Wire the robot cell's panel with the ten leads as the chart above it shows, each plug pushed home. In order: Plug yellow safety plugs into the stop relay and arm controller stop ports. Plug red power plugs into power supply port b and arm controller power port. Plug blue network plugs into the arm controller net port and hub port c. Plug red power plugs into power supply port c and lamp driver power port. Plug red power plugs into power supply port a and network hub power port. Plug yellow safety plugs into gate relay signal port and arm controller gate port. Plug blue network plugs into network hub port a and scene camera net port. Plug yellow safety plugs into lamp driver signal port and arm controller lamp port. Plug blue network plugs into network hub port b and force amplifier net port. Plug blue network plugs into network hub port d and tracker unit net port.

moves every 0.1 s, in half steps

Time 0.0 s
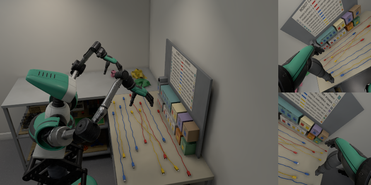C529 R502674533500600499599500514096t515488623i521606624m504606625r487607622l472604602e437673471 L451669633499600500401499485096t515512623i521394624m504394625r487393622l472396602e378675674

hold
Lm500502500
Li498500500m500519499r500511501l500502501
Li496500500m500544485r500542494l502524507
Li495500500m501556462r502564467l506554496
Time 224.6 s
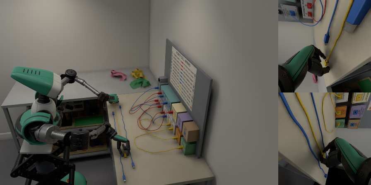C529 R476770530518571432597500525009t514530624i515564625m506544571r490540563l478539557e422697482 L441770692487571569402500481017t514476624i515430625m506457574r490460566l479461559e353702690

Lt503500500
hold
Rt501502500i501495500m500500501 Lt502497500i500503500
Rt501506499i501492499m500500499r500500498l501500499 Lt501495500i500505500
Ri501492498m500500497r500500497l501500498 Lt500495500
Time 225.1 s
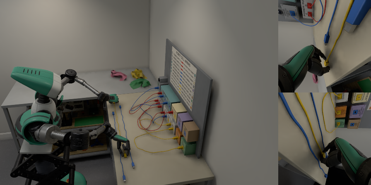C529 R476770530518571432597500525004t515532624i516560625m507544571r491541563l479540557e422697482 L441770692487571569402500481012t515473624i515434625m506457574r490460566l479461559e353702690

R500500500t501507498i501492498 Lt500495500i500505500
Rt501505499i501495499m500500497r500500497l500500498 Lt500495500i500505500
Rm500500497l500500498 Li501505500
Rm500500497r499501498l500500498 Lt501496500i501506500
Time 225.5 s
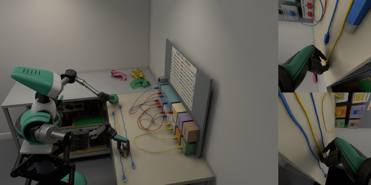C529 R476770530518571432597500525004t515532624i516559625m507544567r491540560l479540555e422697482 L441770692487571569402500481006t514468624i515438626m506456574r490460566l479461559e353702690

Rm500501498r499501498l500501498 Lt501495500i501506500
Rt500506498i500495498 Li500506500
Lt500498499i500505498
Lt501493497i502509496m500500498r500500498l500499499
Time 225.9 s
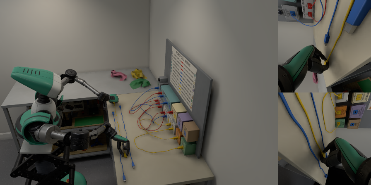C529 R476770530518571432597500525004t515533624i516559625m507545566r490541558l478541553e422697482 L441770692487571569402501481004t515467625i516441626m506456574r490460566l479461559e353702690

Lt501487495i502514494m500500497r500500497l501500497
Lt501489497i501510497l501499497
Lt501491498i501508498m500500497r500500497
Lt501494499i501506499m500500497r500500497l500500498
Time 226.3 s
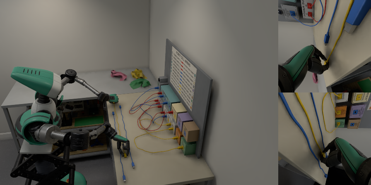C529 R476770530518571432597500525004t515533624i516559625m507545566r490541558l478541553e422697482 L441770692487571569402500481003t515467624i516441626m506456571r490460562l479460556e353702690

Lt501492498i501507498m500500497l500500498
Lt501492498i501506498m500500497r500500497l500500498
Rt501507499i501494499m500500499r500501499 Lt501490497i501508497m500500497l500499498
Rl500500499 Lt501492498i501506498m500500497r500499497l500499498
Lt501493498m500500497
Rt501507498i501493498m500500499r500501499 Lr500499499l500499499
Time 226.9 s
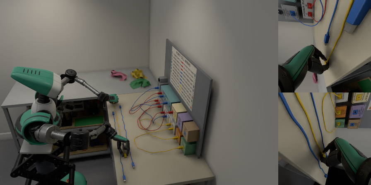C529 R476770530518571432597500525004t515533624i516559625m507545565r490542558l478541552e422697482 L441770692487571569402500481003t515467624i516441625m506456566r490459558l479460552e353702690

Lr499498500
R500498500500498500500t501508498m500500499l501501499 L500496500t501492498
R500492500500496500500i501492497m500500499r500500499 L501488498500504500500i501507498r500499499
R499476502500488500500l500501499 L501464492500512500500i501506498
